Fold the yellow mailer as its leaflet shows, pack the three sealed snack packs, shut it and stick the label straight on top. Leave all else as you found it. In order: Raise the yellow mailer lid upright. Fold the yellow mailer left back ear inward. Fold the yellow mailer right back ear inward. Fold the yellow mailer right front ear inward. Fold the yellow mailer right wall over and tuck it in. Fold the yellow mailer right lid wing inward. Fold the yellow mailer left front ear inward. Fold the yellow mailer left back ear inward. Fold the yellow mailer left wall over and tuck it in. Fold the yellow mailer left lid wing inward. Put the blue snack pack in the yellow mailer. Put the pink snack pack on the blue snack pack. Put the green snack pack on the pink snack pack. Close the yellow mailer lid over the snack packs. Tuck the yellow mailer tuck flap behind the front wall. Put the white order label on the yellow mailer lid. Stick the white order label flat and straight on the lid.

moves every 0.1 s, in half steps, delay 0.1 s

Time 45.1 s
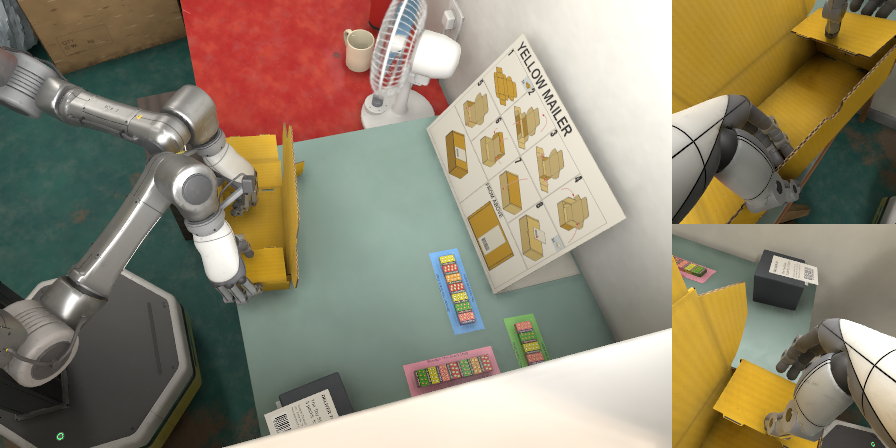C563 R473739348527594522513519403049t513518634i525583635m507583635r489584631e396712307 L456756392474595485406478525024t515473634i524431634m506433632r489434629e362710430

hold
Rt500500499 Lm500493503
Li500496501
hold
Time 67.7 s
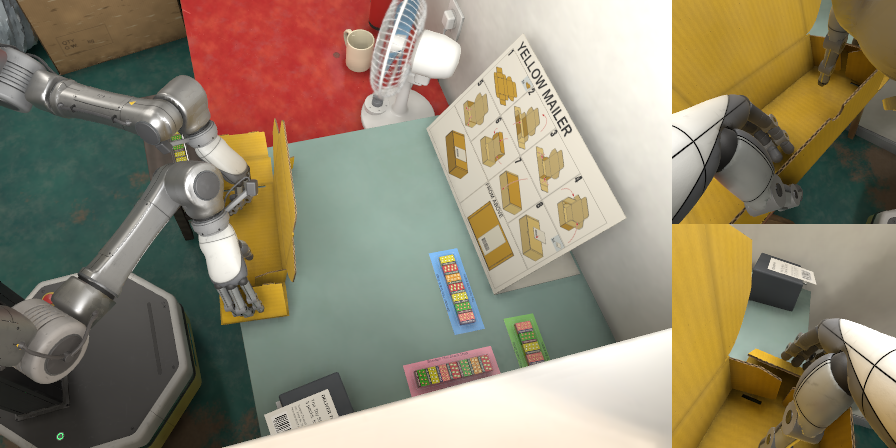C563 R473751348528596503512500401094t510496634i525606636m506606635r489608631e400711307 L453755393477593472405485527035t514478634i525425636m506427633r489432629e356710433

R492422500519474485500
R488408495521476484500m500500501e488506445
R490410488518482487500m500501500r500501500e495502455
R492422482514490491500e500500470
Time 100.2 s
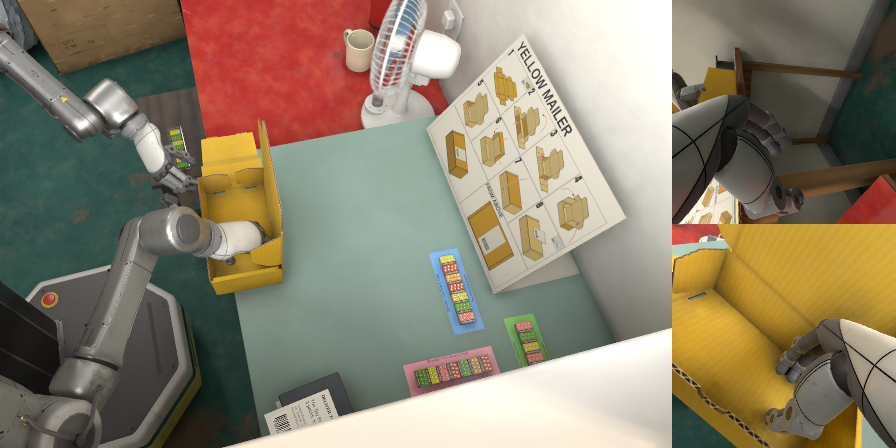C563 R467756364498600499593502536041t514522634i525580635m506579635r489579631e413705273 L432774423569571514477503597049t513482634i525417635m506416635r488416632e324692466

L508466515496504499500
L507452522493508499500
Rm500497501 L507446525489512498500
L509438525486514498500
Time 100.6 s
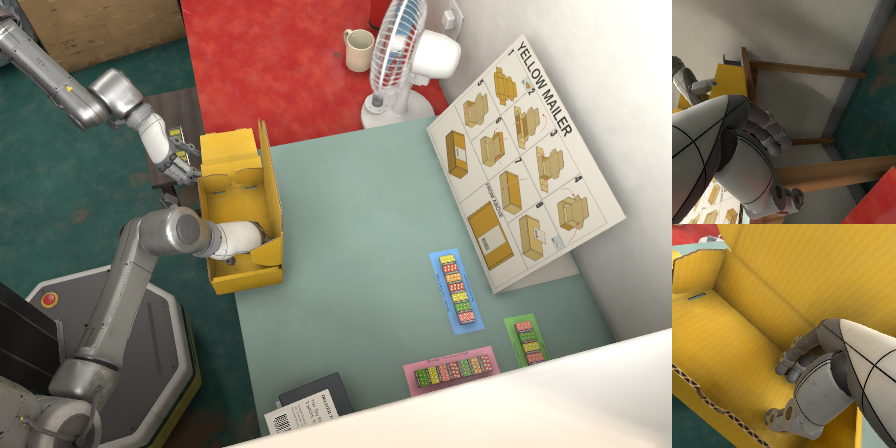C563 R467756364498600500593502536041t514522634i525580635m506579635r489579631e413705272 L434766426571570509481506598049t513482634i525417635m506416635r489415632e330683478

Ri500500501 L511430521482516499500r499501500
L509426508483514503500
L510426493485512508500
L510430474485510513500
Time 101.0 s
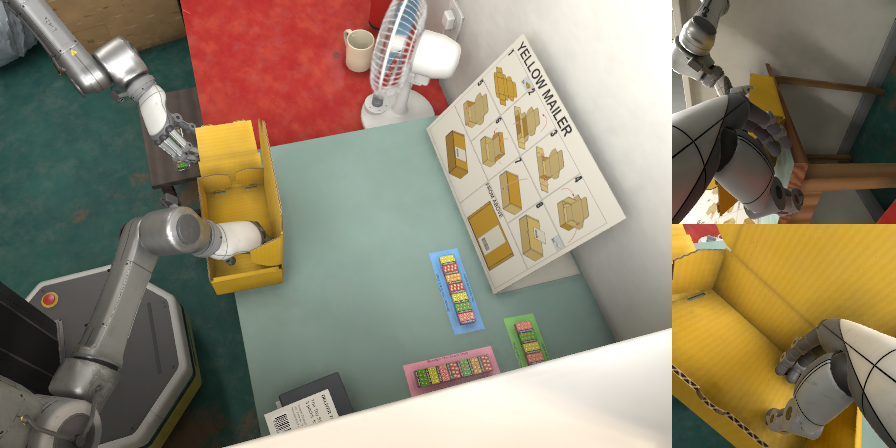C563 R467756364498600500593502536040t514522634i525579636m506578635r489579631e413705272 L436754429571570495490516598049t513482634i525416635m506416635r489416632e338669489

L516436463487506520500
L524448457491502527500r499499499
L532458453494500533500
L541468459499498537500
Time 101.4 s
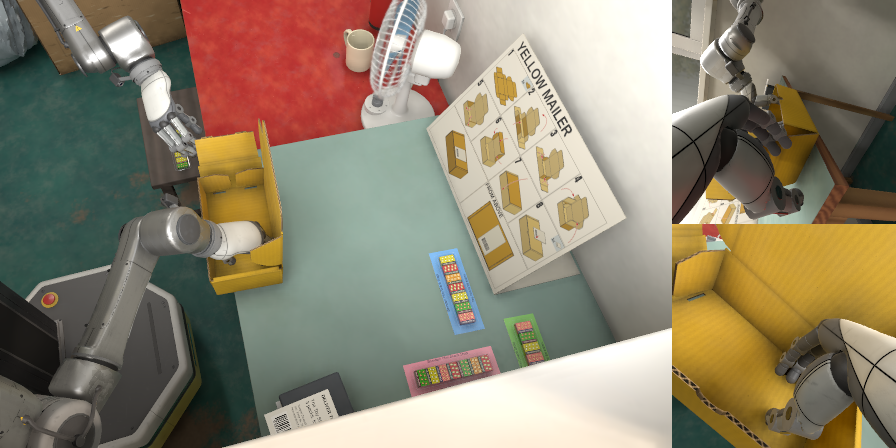C563 R467756364498600500593502535040t514522634i525579636m506579636r489579631e413705272 L439741422561578486492524597049t513482634i525416635m506416635r489417631e351657496

L545476466502496540500
Ri499500500 L544480467504496539500r501500501e616446490
Rm500498501 L537482466507496537500
L530484462511496535500
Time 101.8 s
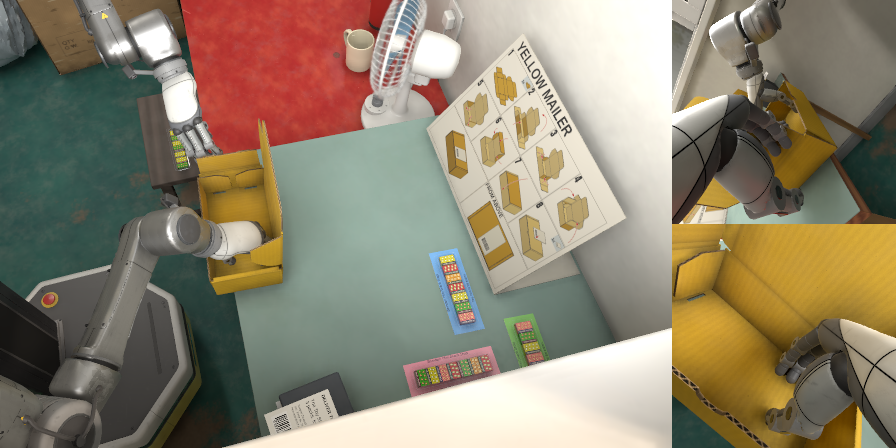C563 R468756364498600500593502536040t514522634i525579636m506578635r489579631e413705272 L447736415537592487483520596049t513482634i525416635m506417635r488415631e373647496

L529490456515496531500
L529500451515496525500m500497500
L526512451516496521500m500496501
Rm501499500 L520524458512498514500i500496501
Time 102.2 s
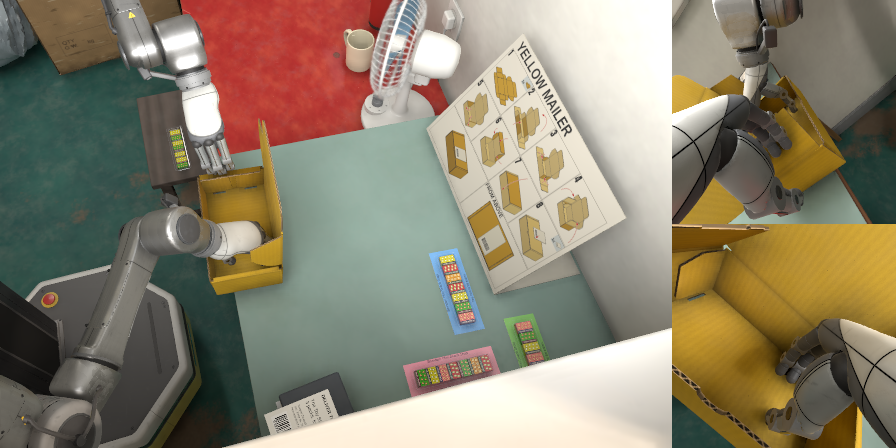C563 R467756364498600500593502536040t514522634i525579635m506579635r489579631e413705272 L452735408516599497477507597047t513482634i525420635m506418635r489416632e391643490

Ri500499500 L513538466505500507500i500494501m500499500
L508546477i500493501m500501500
L504548487
Ri499498501 L501534496i500496501
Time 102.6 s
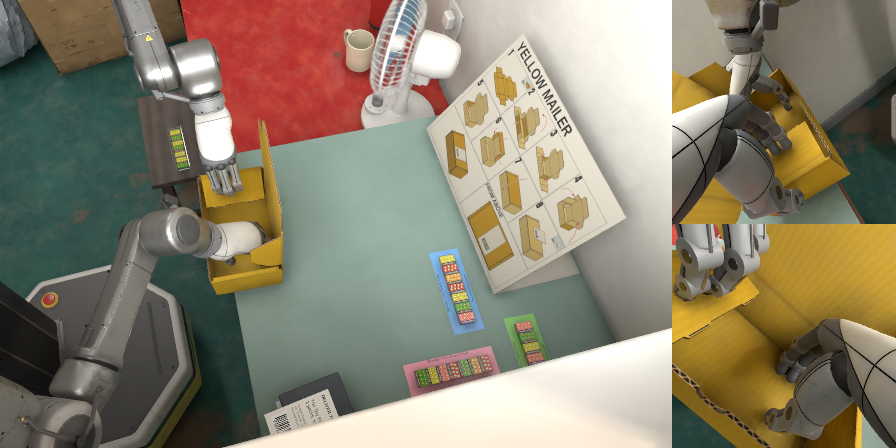C563 R467756364498600500593502535041t514522634i525580635m507579635r489579631e413705272 L455743401509600502476501597050t513482634i525416635m506416635r489416632e399650482

Rm500498501 Li500500501
L500504500i500502500
hold
Ri499497500 Li500502499
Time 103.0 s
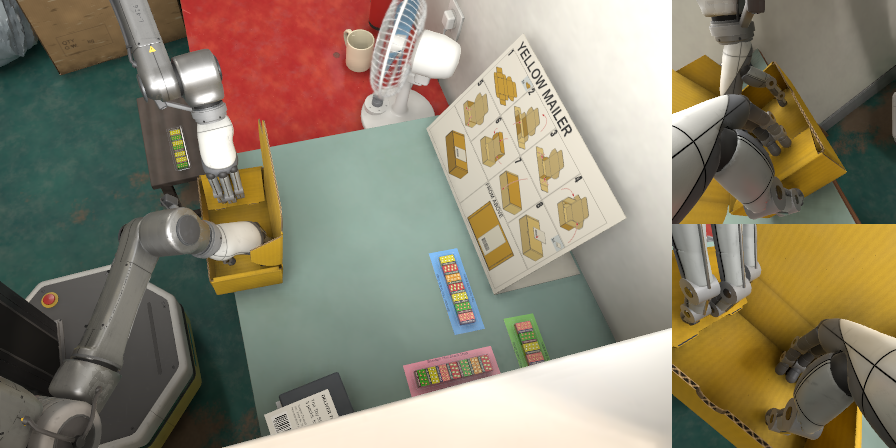C563 R467756364498600500594502535041t514522634i525580635m507579635r489579631e413705272 L455746400509600501476501597050t513482634i525414636m506416635r489416632e399651482

L500502500501500501500r500501500
Rm499499501 Lt501496500i500505500r500505500
L500502500
Ri498497501 L500502500t501496500i500501500r500505500
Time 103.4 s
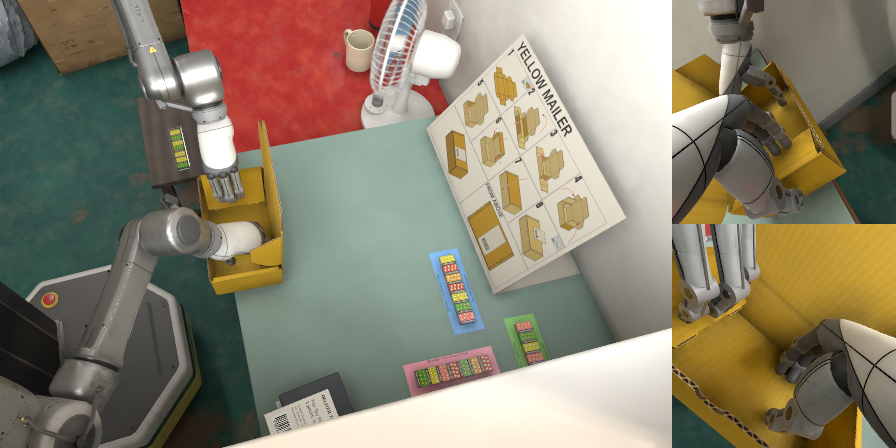C563 R467756364498600500593502535040t514522634i525579635m507578635r489579631e413705272 L455747400509600502476501597049t513481634i525417635m506416635r489417632e399651482

L499504501t500497501i500499500r500506500
L500504503t500497501r500506500
L501506501503500500500t501497500r500506500
L504506501t501495500r500501500
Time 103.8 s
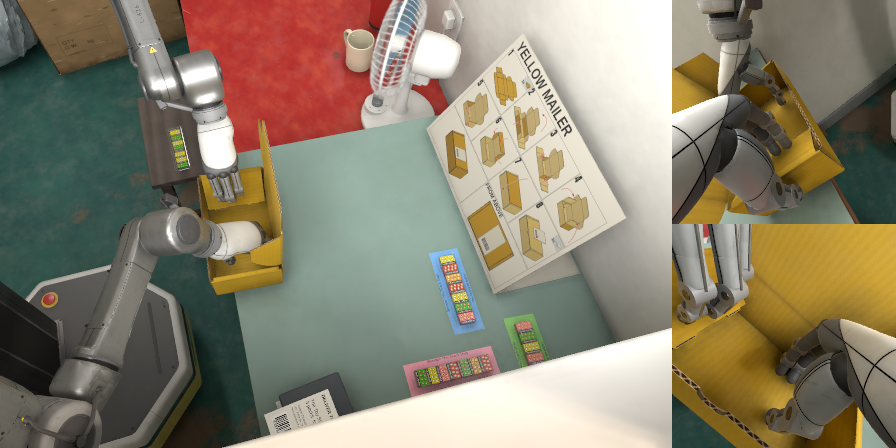C563 R467756364498600500593502536040t514522634i524579636m506578635r489579631e413705272 L455747401509600502476500597045t514477634i525416636m506416636r489424632e399651482

Ri500497500 L506506503506498500500t501495500
Ri500496500m501500501 L504506504506498500500
L504508504506500500500t501496500
L504508504t501496500
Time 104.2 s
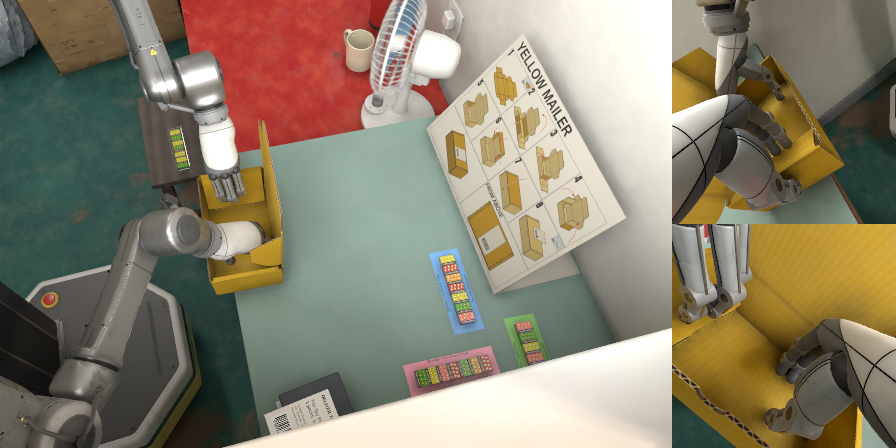C563 R467756364498600500593502536040t514522634i525579636m506578635r489579631e413705272 L456748402509599505476498597039t515472634i525416636m506416636r489423632e399652481

L503506503503498500500t501496500
L502506504t501497500
L500504506499500499500t501497500
L500504506t500494498i500505499m500503499r499500499
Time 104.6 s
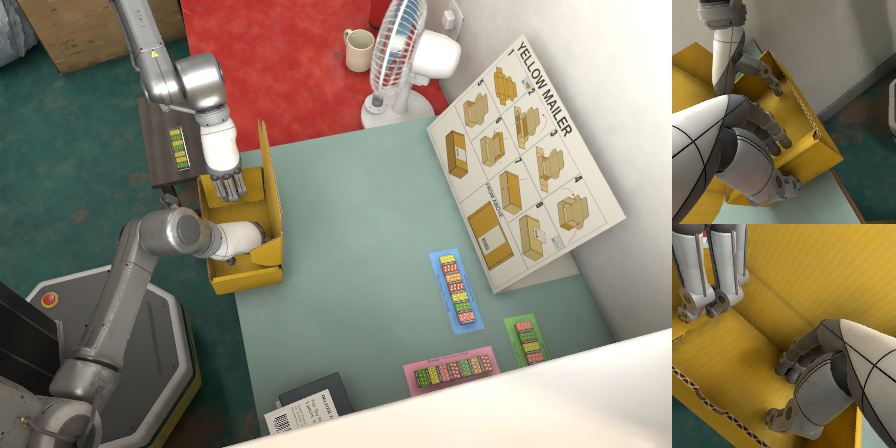C563 R467756364498600500593502535040t514522634i525579636m507578635r489579631e413705272 L457749403509599507475496597035t516468634i525416636m506416636r489423632e399653481

L499504504497500500500t500495498i500506499
Rm500501501 L499504504497500500500t500496498r500502499
L499502504496500499500t500498499m500502500r500501500
Ri499496499 L499502504493500499500t499499500
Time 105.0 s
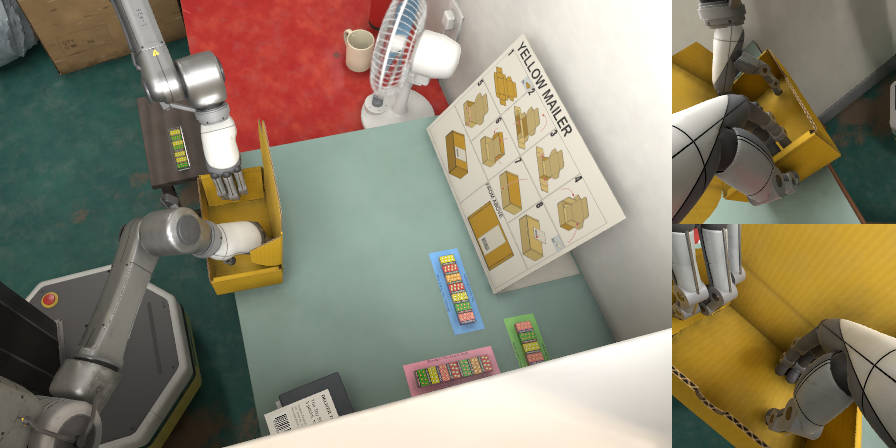C563 R467756364498600500594502535040t514522634i525579636m507578635r489579631e413705272 L456750404510599504476498597028t516463633i525419635m506418635r489422631e399652481

L497502506487502499500t499499500r500502500
L497502506481502496500t499499500r500501500
Ri499495500 L502502507479500494500t499499500e500488506
L500502508477500495500t499499500e450542513
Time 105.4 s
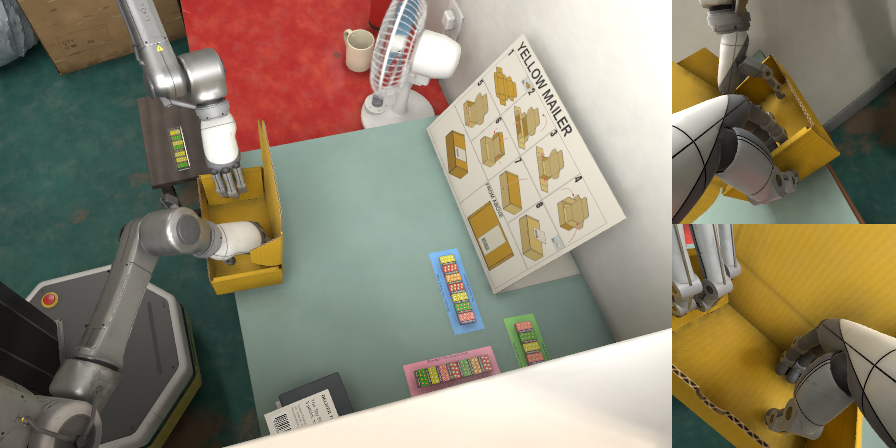C563 R467756364498600500594502535040t514522634i525579635m507578635r489579631e413705272 L456751404512599495477508597026t517462633i525419635m506419635r489422631e400649482

L497500506476502494500t499498500i499503500m500501500
Rm499502501 L496498504484502496500t500497499i499504500m500502500
Ri499494500 Lt500496499i499505500m500503500
Ri499494500 Lt500495498i500506499
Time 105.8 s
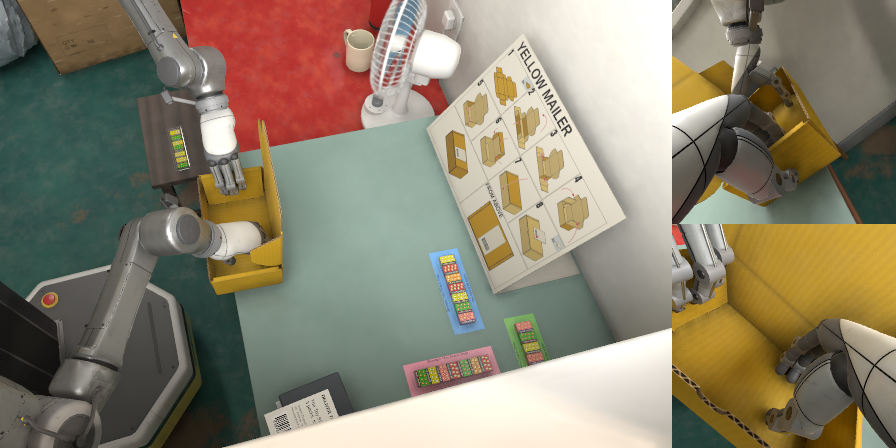C563 R467756364498600500594502535041t514522634i525579635m506578635r489579631e413705272 L456751405516597480479523595024t517460633i525420635m506419635r489421632e391657484

R500500497500500500500 L500498497t500495499i500506499m500503499r500502499
Rm500502502 Lt500494498i500507499m500503499r500502499
Ri500498500m500501501 Lt500493498m500503499r500502500
Ri501503500 L499498499t500492497i499507498m500503499
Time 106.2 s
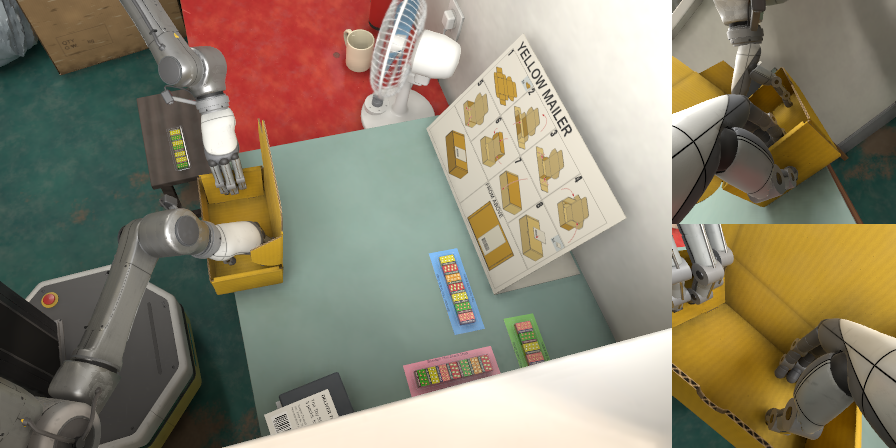C563 R468756364499600501593501536038t514522634i524574635m506579636r489579631e412705272 L456751405515597480479523595019t517458632i525423635m506422635r489423631e391656484

Ri501504500 Lt500490497m500503500
Rm501500500 Lt500490496i499507498r500502500
Ri500502500 Lt500489496i500507499m500503500r500503499
R495514493497500506500 L499498499493502499500t500488495i500508499
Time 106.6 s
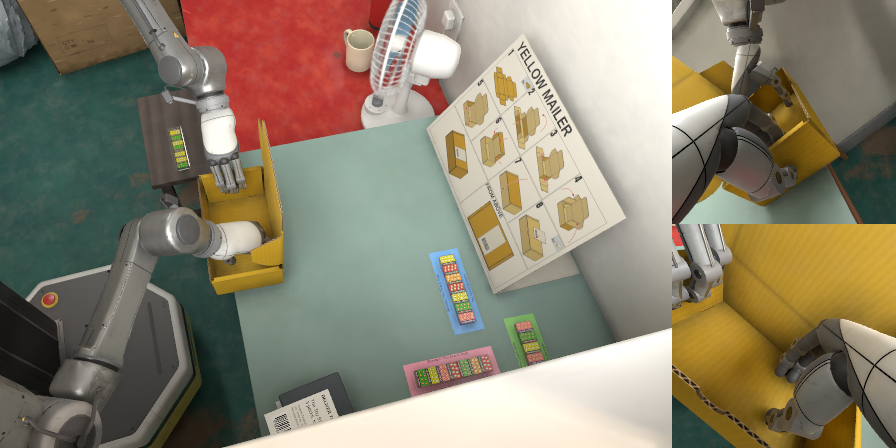C563 R468756364498600500593501535040t514522634i525577635m506580636r489579631e413705272 L456751405516597480479523595016t518457632i524424634m506424635r489424631e391656484

R493528490495502509500 L497496500484502496500t500486495i499509499m500504499
R491530489 L496498502477502495500t501485494i499510498m500504499
Rm500499501 L499500504473502494500t501483493
L500498503480502495500t501482493i499511497m500505499r500502500
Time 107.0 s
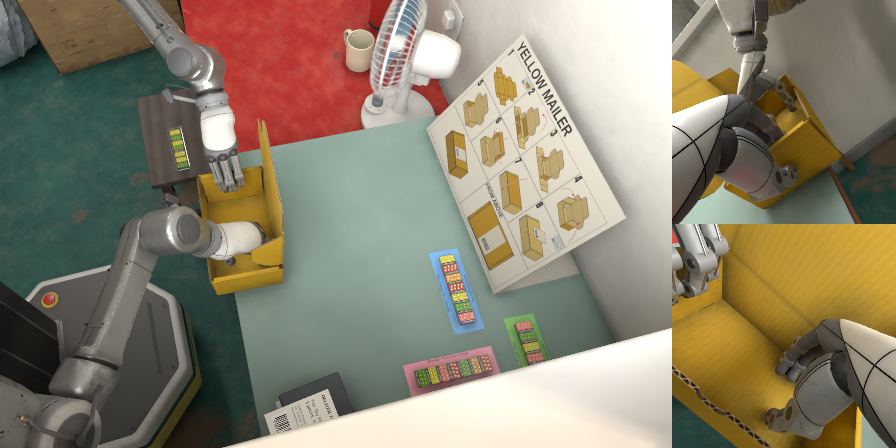C563 R467756364498600499594502535041t514522634i525579635m507580635r489579631e413705273 L456751405518594471480533593015t518456632i524426635m506425635r489425631e384664483

Lt501481492i499512496
Rt500501500i500500501 L501496496513500504500t501481492i499513496m500506498r500504499
Ri500502501m499500501 L501498493530496509500t501479491i499514496m500507498e563424517
R493524490t500506499i499499500m499499500 L503500491536496509500t501478490r500504499
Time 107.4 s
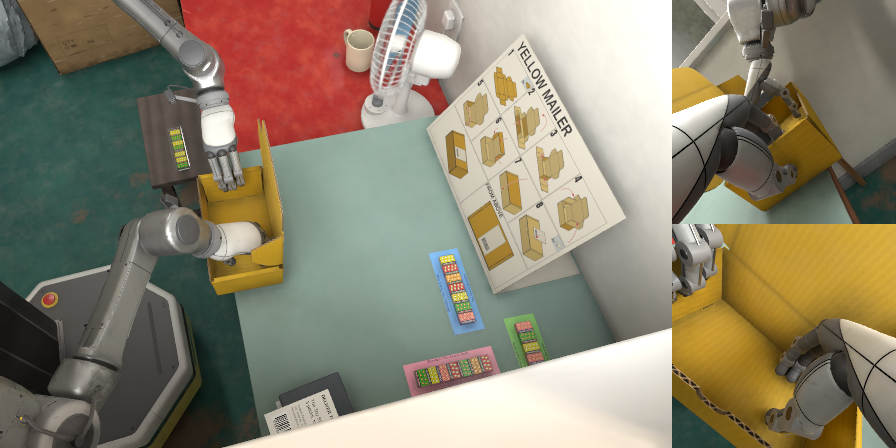C563 R468756364499600500594502535040t514522634i525578635m507579635r489579631e412705272 L456751406518592466482537591014t518456632i525426635m507425635r489425631e381668482

R493518490t501510498i499497500m499498500 L503502494533496506500t502477489i499515496
R493514490t500499500i500500501m500499501 L501502496526496505500t502475488
R494512492i500499501m500499501 L500502497516498504500t502474487i498515496m499507498e532472492
L500504500509498503500t502473487i498515496
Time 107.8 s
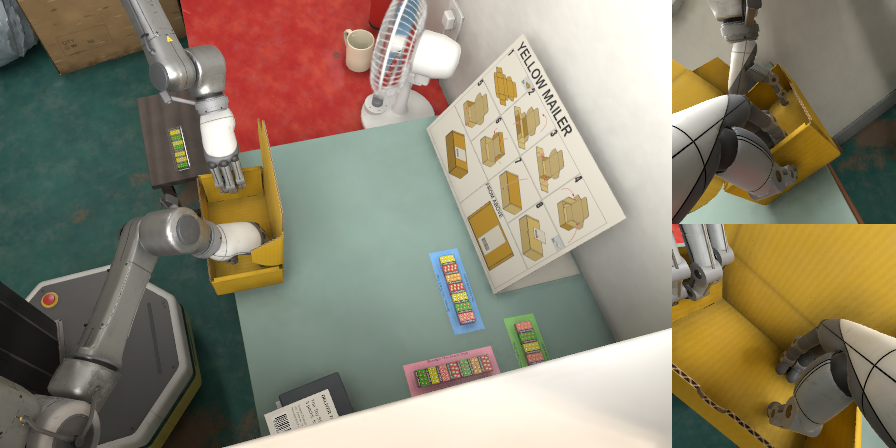C563 R467756364497600499594503535034t515529633i525580635m506579635r489579631e413705273 L456750405514598488478515596014t518456632i525427634m507426634r489426631e397650483

Ri499498501 Lt502472486i498516496
Ri499497500 Lt503470485m500507498
Lt503469484
Ri499496500m500499500 Lt503469483i498517495r500503500
L499506499509500503500t503468482i498518495m500508498
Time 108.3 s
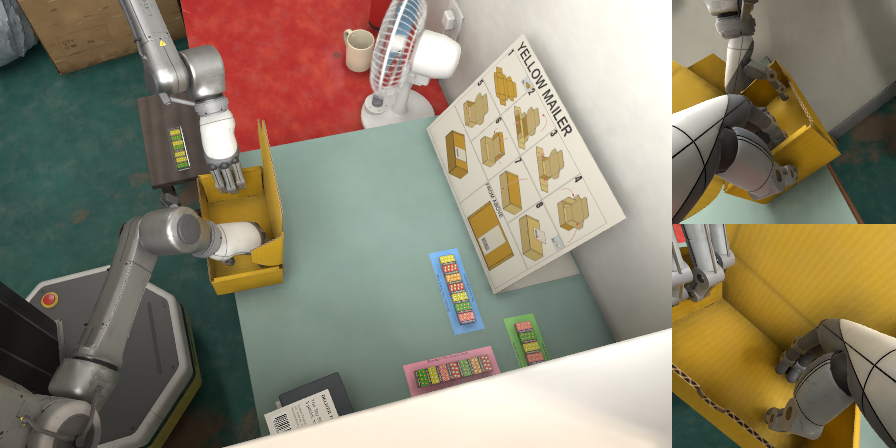C563 R467756364497600499594504535041t514523634i525581635m506579635r489579631e413705273 L456750405513599491477512597013t518456633i525427635m506426634r489427631e398649483

Ri499496500 L498506496524498506500t503467482
Ri499495500 L500506497524498506500t504465480i498519494m500509497r500504499
L499508501506498503500t504464479m500508498
L499508504489500498500t504464479
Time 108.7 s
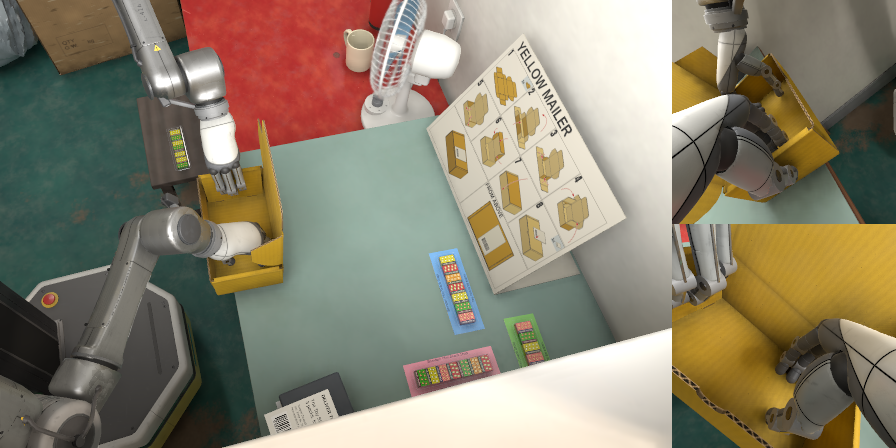C563 R467756364496600499594504535040t514523634i525580636m506579635r489579631e413705273 L456750405511599501476502597014t517457633i524427634m507427634r489428631e397652482

L497508506480502495500t504463479i499518495
Ri498494500 L499508510479502494500t504464479e513480501
L499508507477502495500t504464479e470534505
L499506504470502494500t503465480i498520494m499509497e421590506
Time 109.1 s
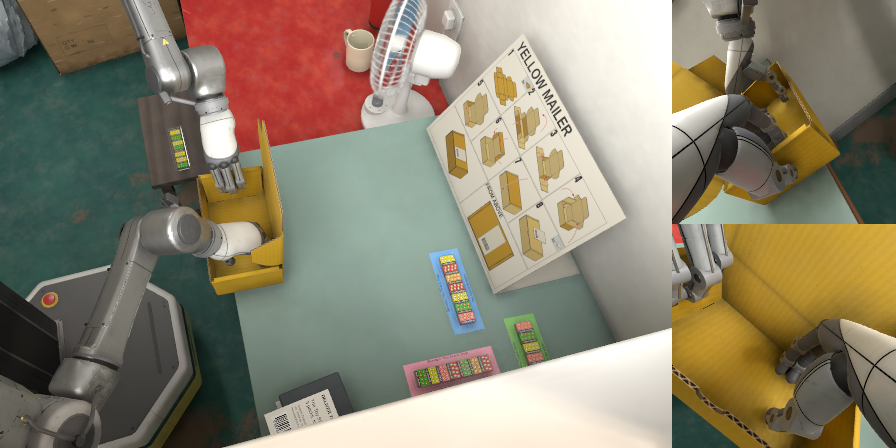C563 R467756364496600499594504535040t514523634i525580636m506578635r489579631e413705272 L456750405514598487478516596013t518456632i524427635m507426634r489427631e399647483

Ri499494499 L499506504466504493500t503466480m499510497
L499504504461504492500t503467481i498521493
Ri499494499 L499502504464502491500t503468481r500506498
Rm500501500 L499500501476500494500t502469483i498523493m500512496r500507498
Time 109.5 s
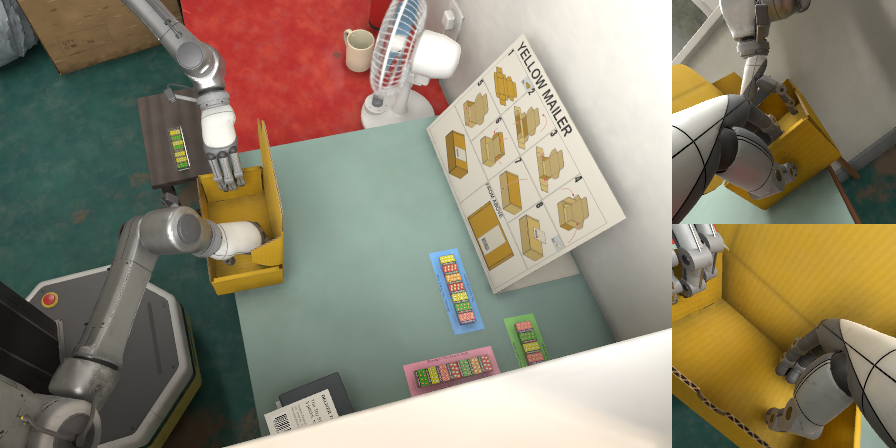C563 R467756364496600499594504535039t514523634i525579635m506578635r489579631e413705272 L456751406519590461483542589011t518453631i524426635m506425635r489425631e379671481

L500498497t502470483m500511496
L503496494509498503500t502471483i498520493
L503496491523496505500t502471484i498518494m500508497r500506498
Ri500494499 L503498491533496506500t502471483e560422523
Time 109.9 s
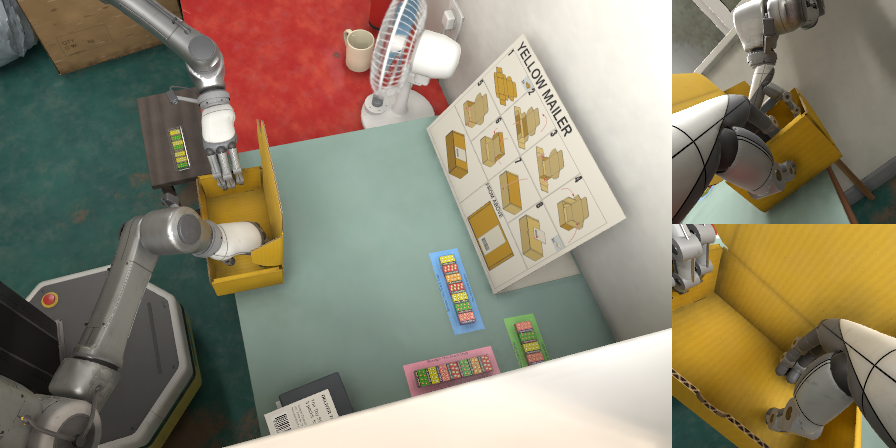C563 R467756364496600499594504535040t514523634i524579635m506578635r489579631e413705272 L456751406519589458484545588007t518452631i524429635m507428635r489427631e379671481

L504498490534494507500t501471483r500505499e584406515
R495514493497500506500 L503500491529494507500t502469483i499518494m499508498
L504502496524496506500t502469483e576426489
Rm500501501 L503502494524498506500t502469483e563444482
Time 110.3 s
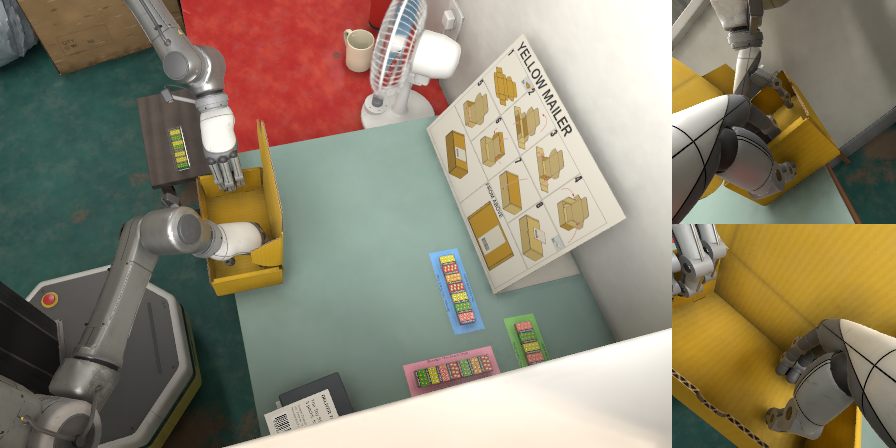C563 R467756364496600499594504535040t514523634i525579635m507578635r489579631e413705272 L456751406516597479479524595006t518452631i524430634m507429634r489428630e393653484

Ri499493500 L501502493520498505500t501469482
L500504494516498504500t501469482r500504499e503508494
Rm500502501 L500504497t501468481
Lt501468482
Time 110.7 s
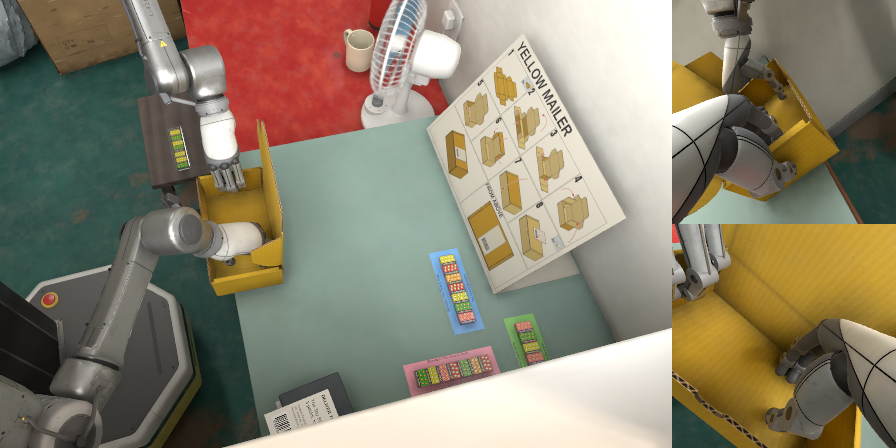C563 R467756364496600499594504535039t514523634i525578635m507578635r489579631e413705273 L456751405512599493477509597005t518452632i525431634m506430634r489429630e400647483

Ri500495500 Lt501468482
Lt501468482
Lt501468481
L501508496t501467481i498516495m500507498
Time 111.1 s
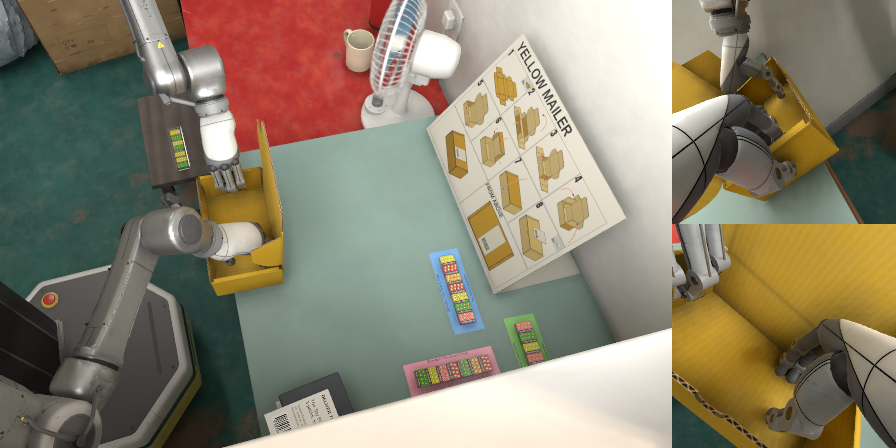C563 R467756364496600499594504535039t514523634i525578636m507579635r489579631e413705272 L456751406512599494477508597004t518452632i525432634m506431634r489430630e400647483

Ri500495499 L501510496t501468481i498517494
L501514496t501468481
Ri500495499 L501516496t501468481m500508497
Lt504469482i497519493m500509496
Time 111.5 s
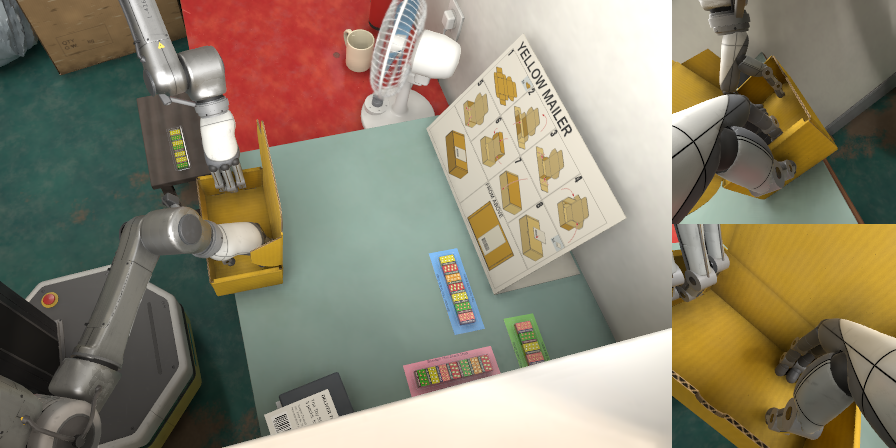C563 R467756363496600499594504535039t514523634i525578635m507579635r489579631e413705273 L456751406512599494477508597003t519451631i525432634m506431634r489430630e401647482

L501516496t504469482
Ri499496500 Lt504469482
Ri499497500 L500516497t504469482
Lt504469482
R495510493 L501508493t504469482
R495508493 L501500493t504469482
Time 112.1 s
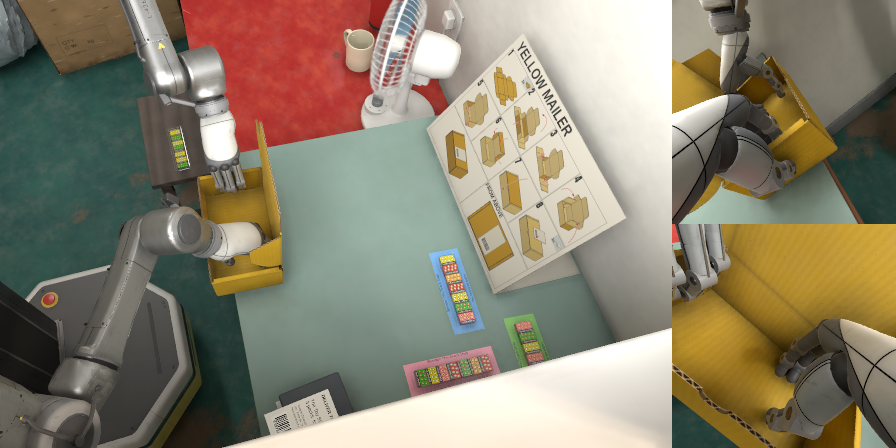C563 R467756363496600499594504535039t514523634i525577635m506579635r489579631e413705272 L456751406512599494477509597003t519451631i525432634m507431634r489430630e401647482

L501498493t504469482
Ri500498499 Lt504469482
Rm500500501 L501500493501498499500t504469482
Lt504469482
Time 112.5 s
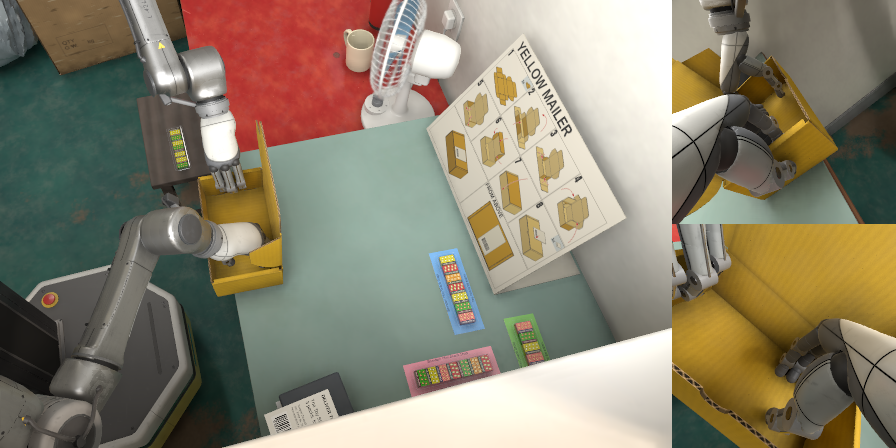C563 R467756363496600499594504535039t514523634i525577635m506580635r489579631e413705272 L456751405512599495477508597003t519451632i525432634m507431634r489430630e400647482

Ri500502501m500499501 Lt504469482
Ri500503501 Lt504469482m499509497
Rm500498501 Lt504469482 B501500500
Lt504469482 B507500498
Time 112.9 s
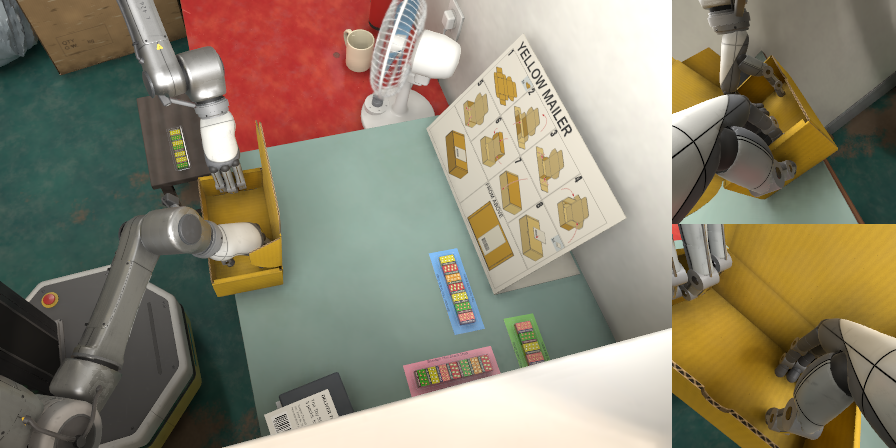C563 R467756363496600498594505535039t514523634i525577635m506580635r489579631e413705272 L456751405512599495477508597003t518451632i525432634m506431634r489430630e399649483

Ri500502500 Lt504469482 B518499494
Ri500502500 Lt504469482 B531498491
Lt504469482r500504499 B540497489
Rm501501500 Lt504469482 B545497488
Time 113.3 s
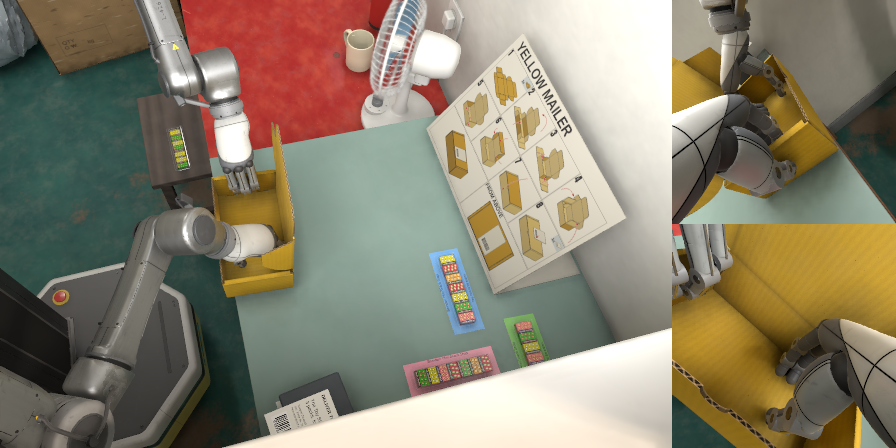C563 R475756362496600498594505533039t514523634i525578635m506577636r489579631e419705273 L465751405512599495479508597003t518451632i525432634m506431634r489429630e409649483

Ri501502500 Lt504469482 B544497487
Rm501503500 Lt504469482m500509496 B539497488
Lt504469482 B530498491
Ri501502501m500504501 Lt504469482 B519499495
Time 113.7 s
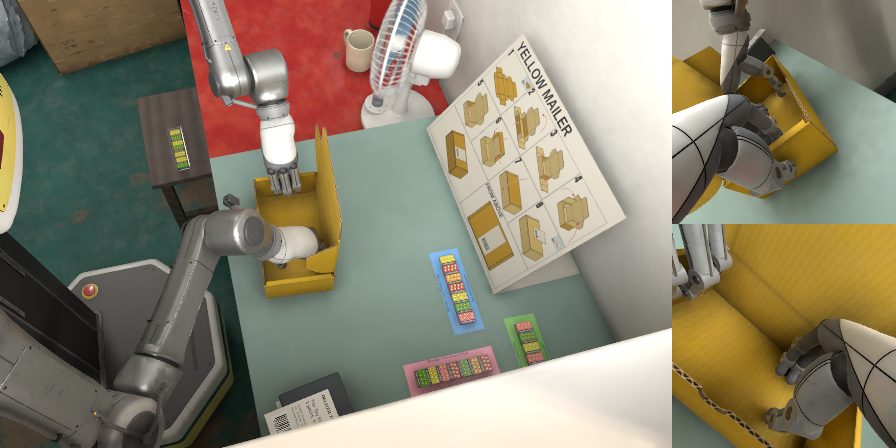C563 R495756362496600499596505529038t514523634i525579635m507576635r489579631e434705274 L486751404512599494482508598003t518451632i525432634m506431634r489430630e431648485

Rm500504501 Lt504469482i498518493
R493506499m500505501 Lt504469482
Lt504469482
Lt504469482
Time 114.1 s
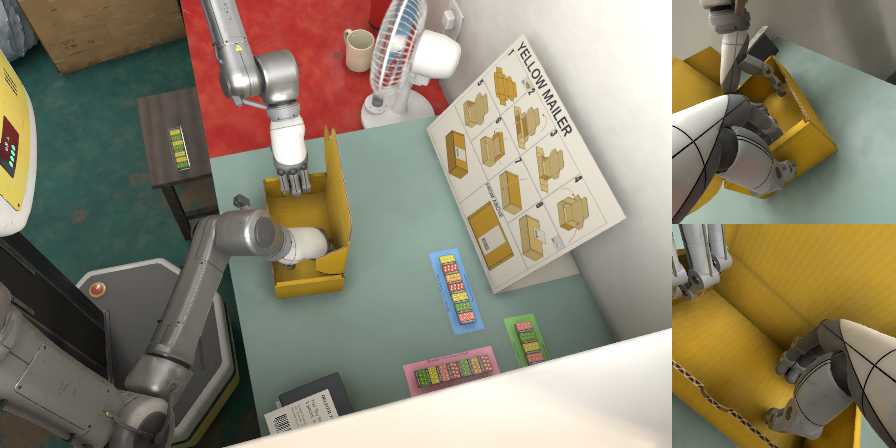C563 R497756361495600499596505529040t514523634i525580635m507579635r489579631e438705274 L489751404512599494483508598003t518451632i525432634m507431634r489430630e437649485

Rm500503500 Lt504469482
Ri500499500 Lt504469482
Rm500503500 Lt504469482
Ri500499501 Lt504469482
Lt504469482
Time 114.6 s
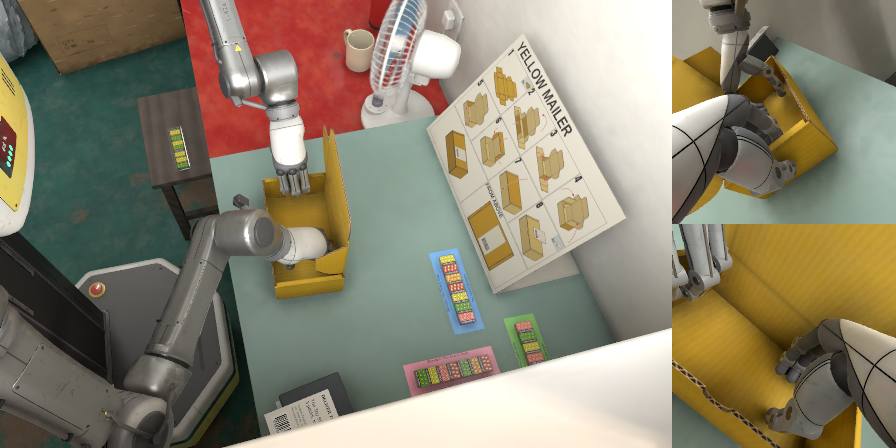C563 R497756361495600499596505528040t514523634i525580636m506579635r489579631e438705274 L489751404512599494483508598003t518451632i525432634m507431634r489430630e437649485

Lt504469482
R499502499500500500500i501499500m500503501 L500500497t502480491i498511497m500506498r500502500
R499508499 L500500494504500501500t500497499i500502500m500501500r500501500
R499512499i501498500 L500500492509498503500t500501500i500499500m500499500r500499500
R499516499i500499500m500502500 L500500489511498502500
R499520499 L501502490510498501500t500499499i500498500m500498500r500498500
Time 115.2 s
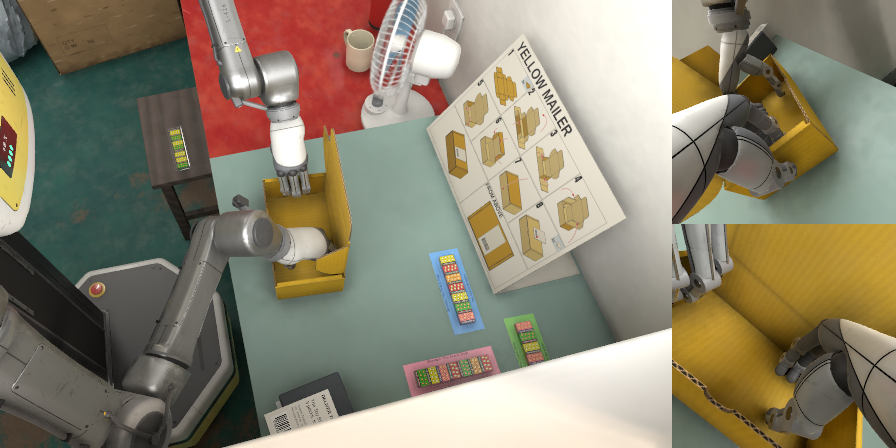C563 R498756362497600500596503528040t514523634i525578636m506579635r489579631e437705274 L489751403511599497482505598006t518454633i525432635m507431634r489430631e437650485

R497520497 Lt500498499m500498500r500498500
L501484499501496501500t500500499i500496500m500496500r500495500
Ri500501501 L503440500499490504500t498510500i500491501m500492501r500492500
Ri500502501m501504501 L503414506497484506500t497521500i500487501m500489501r500489501
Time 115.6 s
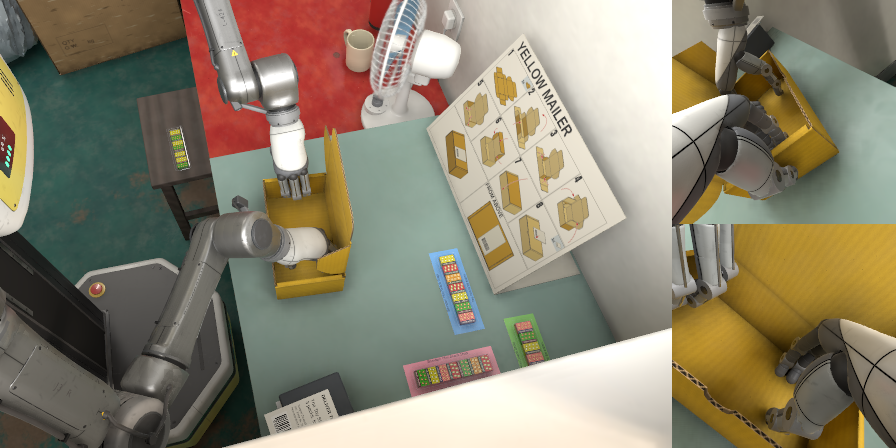C563 R498756362498600501596502528038t514523634i525577635m506578635r489579631e437705274 L489749403510599502480500598012t517457633i525430634m507428634r489427631e436652484

L501428517496474504500t496521501i500490501
Ri501503501m501505502 L500456527494466500500t498512501i500496500m500496500r500497500
L500476533493462499500m500501500
Ri500503501 L500484535493460499500i500502500r500502500
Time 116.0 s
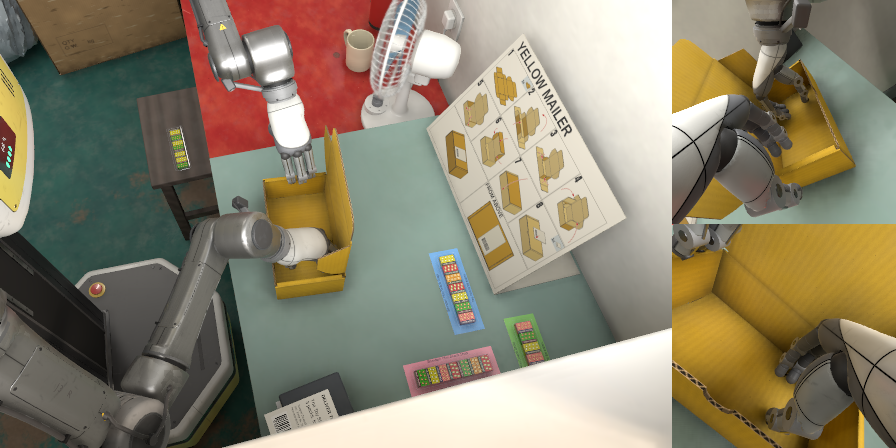C563 R498756362498600501596502528038t514523634i525577635m506578635r489579631e437705274 L490735406507600500463503593044t514478634i525418635m507418635r489417631e428649491

Ri500504501 L500486535493460499500t500499500i500502500m500503500r500502500
Rm500506502 L501486534494462497500i500503500r500503500
L501486534496462499500
Ri500505501 L501486534496462499500
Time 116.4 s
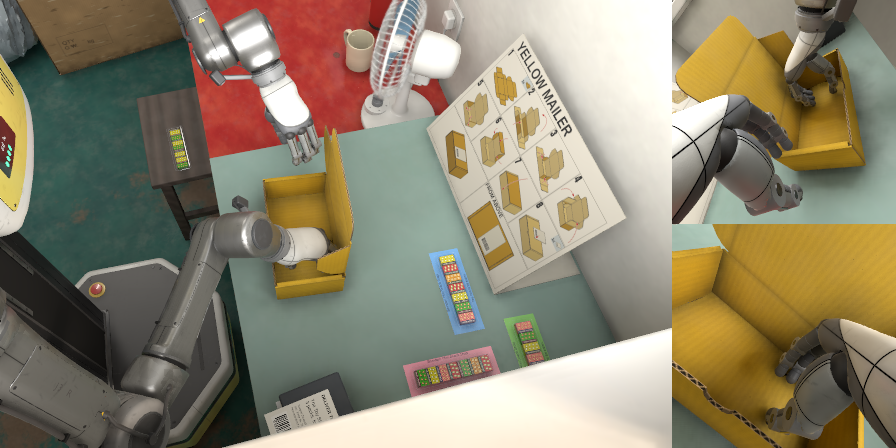C563 R498756362498600501596502528038t514523634i525577635m506578635r489579631e437705274 L490731413509600497438508578041t514477634i525420635m507421635r489419631e413657495

L501484534494462497500
Rm501506502 L500486533494462497500
L500486533494460497500
Ri501505501m501506502 L501486531496464499500
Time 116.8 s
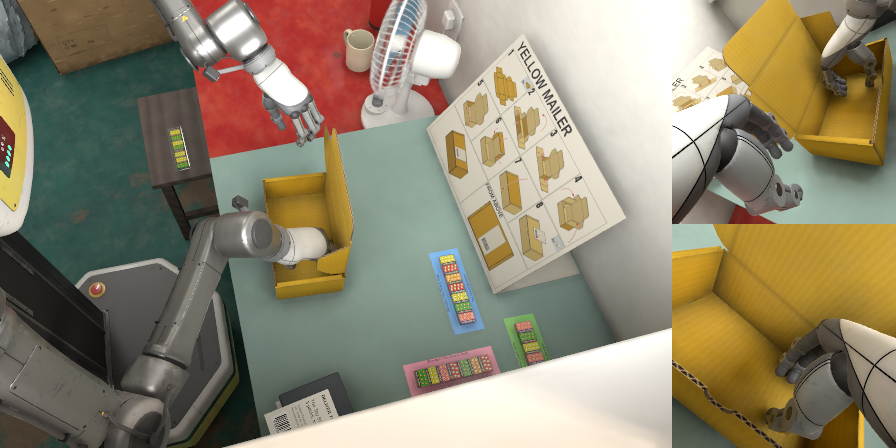C563 R498756362498600500596502528039t514523634i525577635m506578635r489579631e437705274 L490728422511599495417512554040t514477634i525421635m507421635r489420631e398666495

Ri501506501m501507502 L501488525497470497500
L501492517499478499500
hold
Ri500506502 L503500500500498500500
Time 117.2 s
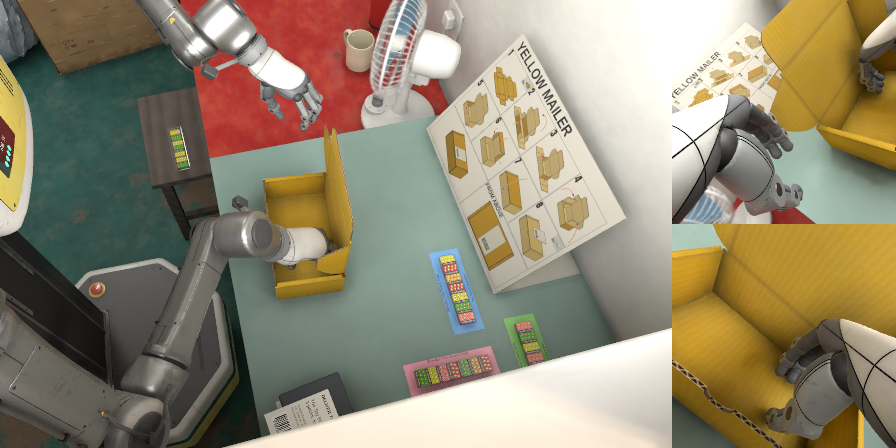C563 R498756362498600500596502528039t514523634i525578635m506578635r489579631e437705274 L490725427513599495408514537040t514477634i525421635m507421635r489420631e393670494

Rm501507503 L501500499
hold
Ri501507501 L504500498500494500500
L515502495501480499500
